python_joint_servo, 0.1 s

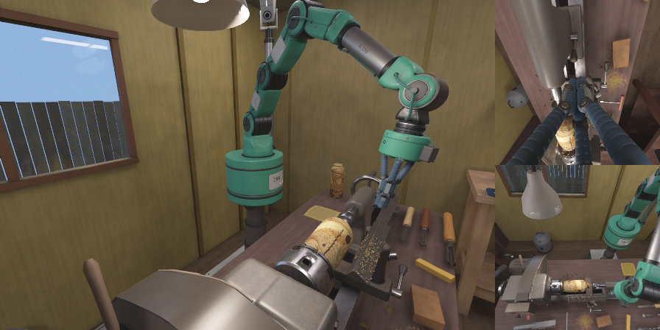R joints 23 33 11 85 -10 59 35, 716 -334 1155, -17 -9 -98, 77 61 -19, 2. Torso joints 282. Camera 799 -1012 1434, -62 74 -26, 77 64 -3
arm.servo_j([0.396, 0.577, 0.187, 1.484, -0.173, 1.025, 0.608])
arm.gripper.move(0.002)
torso.move(0.282)

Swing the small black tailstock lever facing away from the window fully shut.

arm.servo_j([0.403, 0.595, 0.210, 1.490, -0.181, 0.980, 0.727])
arm.gripper.move(0.001)
